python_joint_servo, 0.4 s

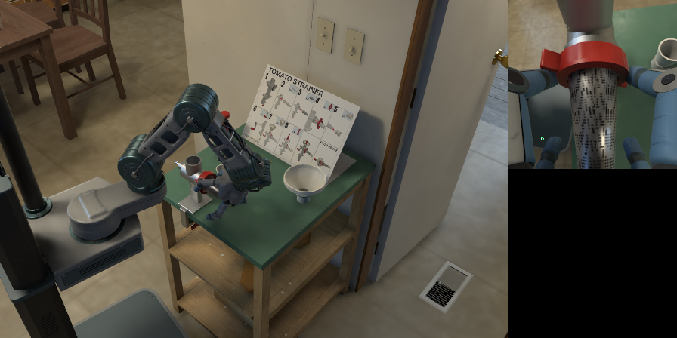R joints 4 45 32 121 -37 60 17, 427 -53 879, -17 65 -74, 73 -42 -54, 117, tips 0 -62 157, 63 0 159, 0 74 157, -74 0 158. Torso joints 585. Base. Camera -181 -1088 2031, 45 61 -66, 81 -59 0
arm.servo_j([0.071, 0.777, 0.564, 2.120, -0.654, 1.053, 0.298])
arm.gripper.move(0.117)
arm.move_thumb(0.000, -0.062, 0.157)
arm.move_index(0.063, 0.000, 0.159)
arm.move_middle(0.000, 0.074, 0.157)
arm.move_ring(-0.074, 0.000, 0.158)
torso.move(0.585)
base.move(0.000, 0.000, 0.000)

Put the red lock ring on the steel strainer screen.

arm.servo_j([0.053, 0.713, 0.626, 2.017, -0.636, 1.173, 0.484])
arm.gripper.move(0.114)
arm.move_thumb(0.000, -0.058, 0.157)
arm.move_index(0.053, 0.001, 0.159)
